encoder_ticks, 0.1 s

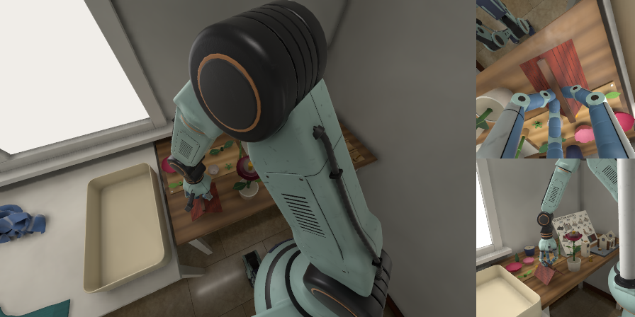R joints -35 28 121 -9 26 8, 323 240 113, -1 0 -100, 82 57 0, 5, tips 0 -7 145, 14 10 146, -6 1 143. Torso joints 286. Base. Camera 38 189 763, 52 -17 -84, -31 -95 0
1652,2368,3423,1947,2339,2141,5,0,-7,145,14,10,146,-6,1,143,286,0,0,2048

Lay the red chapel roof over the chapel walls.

1652,2369,3423,1947,2340,2140,8,1,8,135,-10,-10,127,14,0,132,286,0,0,2048
